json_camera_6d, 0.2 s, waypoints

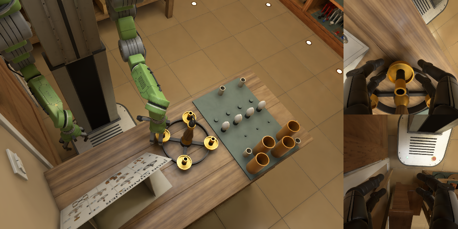R -495 140 1392, -8 48 87, 80 -49 35, 70, tips 18 -43 147, 18 43 147, -18 43 147, -18 -43 147. L -57 87 1226, -2 49 87, 18 -86 48, 71, tips 18 44 146, 18 -44 147, -18 -42 147, -18 42 147. Base. Camera 2029, 8 -47 -88
{"right": {"position": [-0.495, 0.140, 1.392], "rotation": [-0.596, -0.727, 0.340, 0.799, -0.493, 0.345], "gripper": 0.070, "thumb": [0.018, -0.043, 0.147], "index": [0.018, 0.043, 0.147], "middle": [-0.018, 0.043, 0.147], "ring": [-0.018, -0.043, 0.147]}, "left": {"position": [-0.057, 0.087, 1.226], "rotation": [-0.983, -0.166, 0.075, 0.181, -0.858, 0.481], "gripper": 0.071, "thumb": [0.018, 0.044, 0.146], "index": [0.018, -0.044, 0.147], "middle": [-0.018, -0.042, 0.147], "ring": [-0.018, 0.042, 0.147]}, "base": [0.000, 0.000, 0.000]}

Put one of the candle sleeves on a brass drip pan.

{"right": {"position": [-0.495, 0.140, 1.392], "rotation": [-0.596, -0.728, 0.340, 0.799, -0.493, 0.345], "gripper": 0.070, "thumb": [0.018, -0.043, 0.147], "index": [0.018, 0.043, 0.147], "middle": [-0.018, 0.043, 0.147], "ring": [-0.018, -0.043, 0.147]}, "left": {"position": [-0.051, 0.075, 1.190], "rotation": [-0.982, -0.173, 0.079, 0.190, -0.856, 0.481], "gripper": 0.072, "thumb": [0.018, 0.044, 0.146], "index": [0.018, -0.044, 0.147], "middle": [-0.018, -0.043, 0.147], "ring": [-0.018, 0.044, 0.147]}, "base": [0.000, 0.000, 0.000]}
